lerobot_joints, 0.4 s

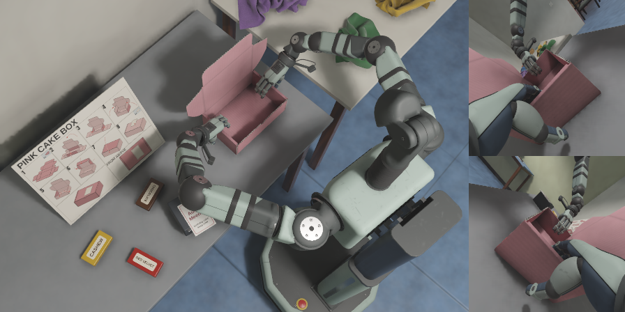R joints 94 27 45 61 -1 -54 -106, 565 -110 46, -2 24 -97, -6 97 24, 61, tips 12 5 105, 18 83 104, 3 75 105, -10 84 101. L joints 103 38 37 84 -6 -33 -98, 536 140 45, 4 -23 -97, -21 95 -23, 61, tips 12 -4 105, 18 -80 104, 4 -75 106, -10 -84 101. Torso joints 697. Base. Camera -32 560 1585, 28 -25 -93, -62 -79 2
{"right_j1.pos": 94.1, "right_j2.pos": 26.7, "right_j3.pos": 45.5, "right_j4.pos": 61.3, "right_j5.pos": -1.3, "right_j6.pos": -54.4, "right_j7.pos": -106.2, "right_grip.pos": 76, "right_thumb_x.pos": 12.2, "right_thumb_y.pos": 4.9, "right_thumb_z.pos": 104.6, "right_index_x.pos": 17.7, "right_index_y.pos": 82.5, "right_index_z.pos": 103.7, "right_middle_x.pos": 3.5, "right_middle_y.pos": 75.4, "right_middle_z.pos": 105.3, "right_ring_x.pos": -9.8, "right_ring_y.pos": 83.7, "right_ring_z.pos": 100.7, "left_j1.pos": 102.9, "left_j2.pos": 38.0, "left_j3.pos": 37.2, "left_j4.pos": 83.9, "left_j5.pos": -5.8, "left_j6.pos": -33.1, "left_j7.pos": -98.3, "left_grip.pos": 75, "left_thumb_x.pos": 12.1, "left_thumb_y.pos": -4.3, "left_thumb_z.pos": 104.8, "left_index_x.pos": 17.6, "left_index_y.pos": -80.2, "left_index_z.pos": 104.4, "left_middle_x.pos": 3.6, "left_middle_y.pos": -74.9, "left_middle_z.pos": 105.5, "left_ring_x.pos": -10.1, "left_ring_y.pos": -84.3, "left_ring_z.pos": 100.7, "t1.pos": 696.9, "forward.pos": 0.0, "left.pos": 0.0, "turn_left.pos": 0.0}

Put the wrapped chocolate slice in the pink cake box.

{"right_j1.pos": 108.7, "right_j2.pos": 34.4, "right_j3.pos": 43.0, "right_j4.pos": 80.5, "right_j5.pos": 5.5, "right_j6.pos": -41.1, "right_j7.pos": -98.3, "right_grip.pos": 100, "right_thumb_x.pos": 13.2, "right_thumb_y.pos": -10.4, "right_thumb_z.pos": 103.7, "right_index_x.pos": 17.4, "right_index_y.pos": 89.3, "right_index_z.pos": 104.0, "right_middle_x.pos": 3.4, "right_middle_y.pos": 89.2, "right_middle_z.pos": 105.6, "right_ring_x.pos": -10.8, "right_ring_y.pos": 89.7, "right_ring_z.pos": 101.7, "left_j1.pos": 117.7, "left_j2.pos": 43.5, "left_j3.pos": 34.5, "left_j4.pos": 99.0, "left_j5.pos": 2.9, "left_j6.pos": -22.5, "left_j7.pos": -90.0, "left_grip.pos": 100, "left_thumb_x.pos": 13.1, "left_thumb_y.pos": 10.8, "left_thumb_z.pos": 102.9, "left_index_x.pos": 17.6, "left_index_y.pos": -88.8, "left_index_z.pos": 104.0, "left_middle_x.pos": 3.6, "left_middle_y.pos": -89.3, "left_middle_z.pos": 105.6, "left_ring_x.pos": -10.3, "left_ring_y.pos": -89.8, "left_ring_z.pos": 101.7, "t1.pos": 697.3, "forward.pos": -0.1, "left.pos": 0.0, "turn_left.pos": 0.0}
